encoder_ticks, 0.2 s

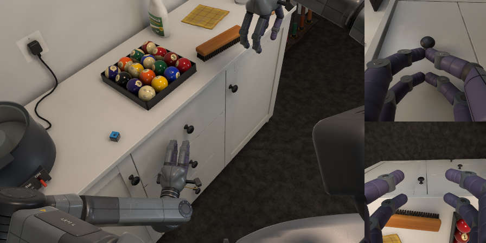R joints 107 8 -97 47 106 -98 -95, 794 -59 371, 0 0 -100, -71 71 0, 64, tips 22 -42 176, 22 41 176, -22 41 176, -22 -41 176. L joints 81 65 -134 123 122 68 -48, 616 233 89, 98 -21 1, 1 0 -100, 0, tips 22 8 175, 22 -9 176, -22 -8 175, -22 8 175. Torso joints 432. Camera -29 173 952, 66 4 -75, -5 -99 -10
3269,2137,945,2587,3251,932,963,64,22,-42,176,22,41,176,-22,41,176,-22,-41,176,2975,2789,518,3452,3440,2824,1506,0,22,8,175,22,-9,176,-22,-8,175,-22,8,175,432

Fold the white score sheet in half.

3268,2135,945,2584,3251,931,961,64,22,-42,176,22,42,176,-22,42,176,-22,-42,176,2975,2789,520,3452,3444,2822,1505,0,22,6,174,22,-5,175,-22,-5,174,-22,5,174,432
